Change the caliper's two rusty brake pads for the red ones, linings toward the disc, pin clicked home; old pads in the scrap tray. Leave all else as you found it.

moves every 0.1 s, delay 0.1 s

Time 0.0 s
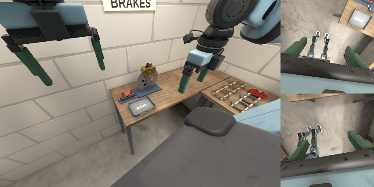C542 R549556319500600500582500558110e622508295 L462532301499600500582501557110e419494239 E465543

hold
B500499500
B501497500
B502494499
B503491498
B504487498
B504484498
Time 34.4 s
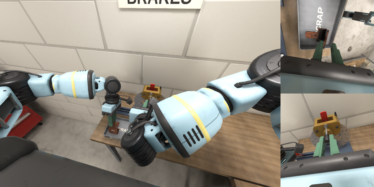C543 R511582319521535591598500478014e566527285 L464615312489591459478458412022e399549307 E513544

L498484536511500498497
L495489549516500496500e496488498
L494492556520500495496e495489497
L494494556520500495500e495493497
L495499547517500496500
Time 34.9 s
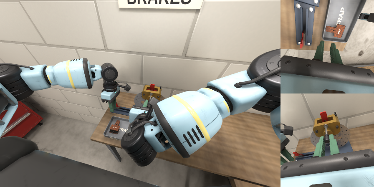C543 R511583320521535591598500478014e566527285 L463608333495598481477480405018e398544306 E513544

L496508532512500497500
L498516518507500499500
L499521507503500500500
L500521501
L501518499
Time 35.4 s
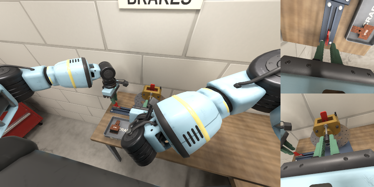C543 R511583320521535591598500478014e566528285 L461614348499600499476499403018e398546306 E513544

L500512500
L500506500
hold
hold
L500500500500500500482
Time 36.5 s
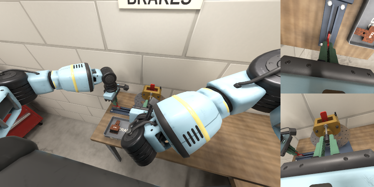C543 R511583320521535591598500478014e566527285 L461619348500600500476500403003e398549306 E513544

L501475500500490500500e496487498
L502469499500480500500e498484499
L502465499500466500500e500483500
L503464500500454500500e501484500
L503465500500449500500e500485499
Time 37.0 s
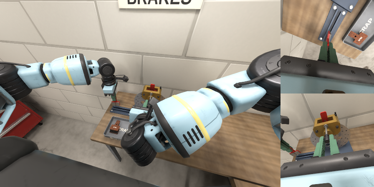C543 R511583319521535591598500478014e566527285 L462605348500600500506500400003e397542306 E513544

L503465499500448500500e501484499
L504465498500448500500e502483499
L506465499500448500500e505481500
L511467498499447500500
L517469497500448500500
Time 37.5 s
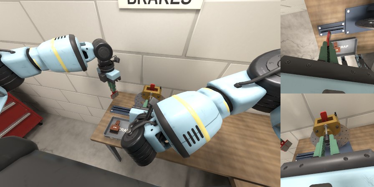C543 R511583320521535591598500478014e566527285 L464586347500600500586500449003e399533306 E513544

L524470496500448500500
Re500500500 L529472495500448500500e523480505
L532473494500448500500e525478504
L535473493500447500500e529479504
L537475493500448500500e532479503
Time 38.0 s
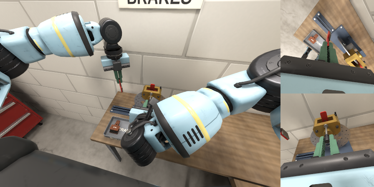C543 R511583319521535591598500478014e566527285 L477570345500600500591500542003e409523308 E513544

L540477493500450500500e535480502
L547483492501458500500e540484502
L552492490501468500500e545489502
L551500490500481500500e544495501
L546506491500492499500e539501501
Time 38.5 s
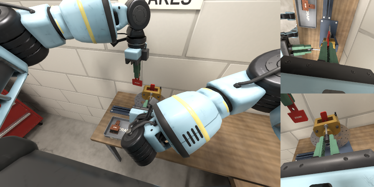C543 R511583320521535591598500478014e566527285 L501560340499600501530500595003e430514309 E513544

L533507494e529501500
L520505496e519501500
L509502499500500500500e509502500
L503500500
hold
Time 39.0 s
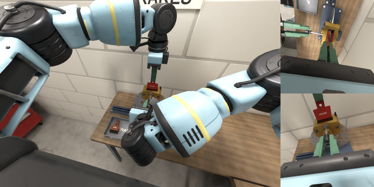C543 R511583320521535591598500478014e566527285 L516563337500600500524500597003e444514309 E513544

hold
L499506500
L498512499
L498513498
L499509498
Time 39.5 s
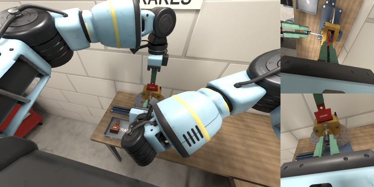C543 R511583320521535591598500478014e566527285 L516566337500600500524500597003e444516310 E513544

L500509499
L500512499
L500514499
L500515500
L500514500
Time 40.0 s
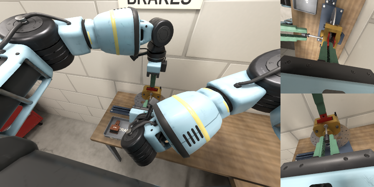C543 R511583320521535591598500478014e566527285 L516572336500600501524499597003e443518311 E513544

L500512500
L500508500
L500506500
hold
hold
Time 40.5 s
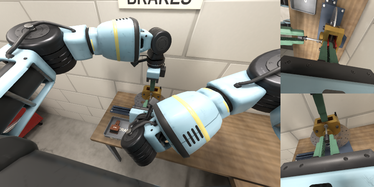C543 R511583320521535591598500478014e566527285 L516578337500600500524500597003e443521312 E513544

hold
L500501500500500500510
L500501500500500500506
hold
hold
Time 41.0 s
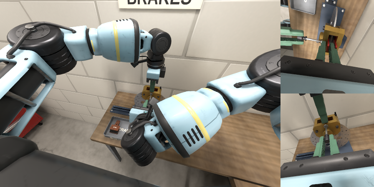C543 R511583320521535591598500478014e566527285 L516578337500600500524500597009e443522312 E513544

R501500502 L500498500
R501500505 L500495500
R502500508 L500491500
R503500511 L500486500
R503500512 L500484500e500489496
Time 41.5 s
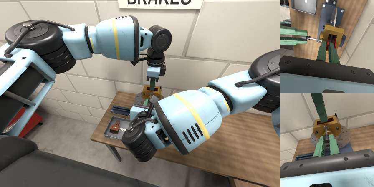C543 R512583322521535591598500478014e567527285 L516575337500600500524500597009e443521312 E513544

R503500514 L500485500
R504500515 L500486502
R504500518e505497499 L501484504
R505500518e504497499 L501482506
R504500516e503498499 L501481506
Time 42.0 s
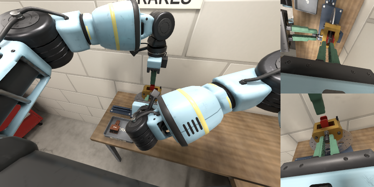C543 R513582328521535591598500478014e569526284 L516566337500600500524500597009e443516310 E513544

R504500514 L501482505
R503500512 L501488504
R503500512 L500497503
R503500512501501500500
hold
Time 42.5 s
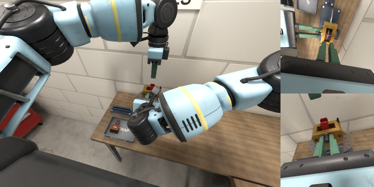C543 R514583331520536591598500478014e570526285 L516559339500600501524499597009e446514310 E513544

hold
R503500511
hold
hold
L501502504
L501502505
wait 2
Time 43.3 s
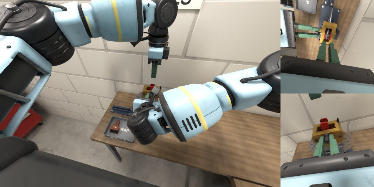C543 R514583331521536591598500478014e570527285 L517559339500600501524499597009e446514310 E513544

L500502503
hold
R502500509
R501500504
R501500501
R500500499
R500500498
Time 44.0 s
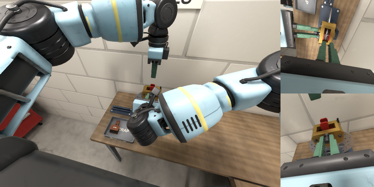C543 R514582330521535591597500478014e570527284 L516560339500600500524500597009e446514309 E513544

hold
hold
R500500499
hold
hold
R500500499
R500500500
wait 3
R500500500500500500521 L500500500500500500531
hold
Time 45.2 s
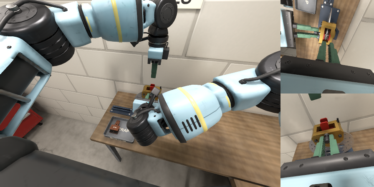C543 R514582330521535591597500478015e570527284 L516560339500600500524500597009e446514309 E513544

hold
hold
R500499498 L499499500
R499497493 L495498500
R498495486 L489496500
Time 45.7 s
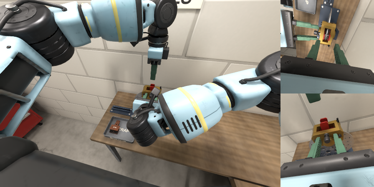C543 R514582329521535591597500478035e570527284 L516559339500600500524500597040e446514309 E513544

R500491478 L480494501
R506488473e502487497 L470491501
R519484472 L462488502
R531481474e516460484 L459487502
R536481476e518456480 L463489502
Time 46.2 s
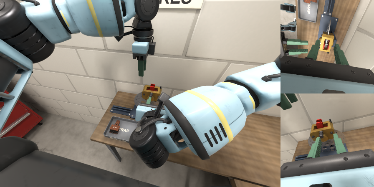C543 R519576316521535591598500478035e573522283 L501555340500600501524499597040e434512309 E513544

R533483479e522470482 L468490500
R524489485e520487488 L478493500
R515494491e512492492 L487496501
R507497496e505496496
Re502500499
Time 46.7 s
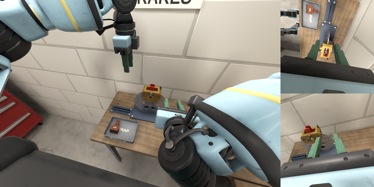C543 R532569308521535591598500478035e582508275 L489551341500600500524500597040e421511307 E513544

L500500500
hold
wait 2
L500499499
L500499498
hold
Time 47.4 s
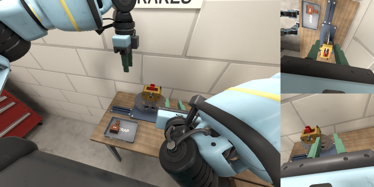C543 R532569308521535591597500478035e583508274 L488551341500600500524500597040e421511307 E513544

hold
hold
hold
hold
hold
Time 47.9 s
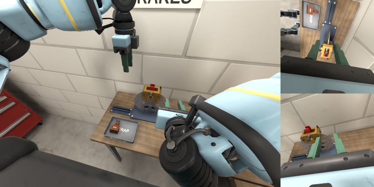C543 R532569308521535591597500478035e583508274 L488550340500600501524500597040e420511306 E513544

hold
hold
hold
hold
hold
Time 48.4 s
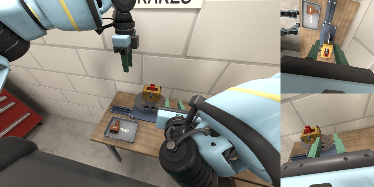C543 R532569308521535591597500478035e583508274 L488550340500600500524500597040e420511307 E513544

done
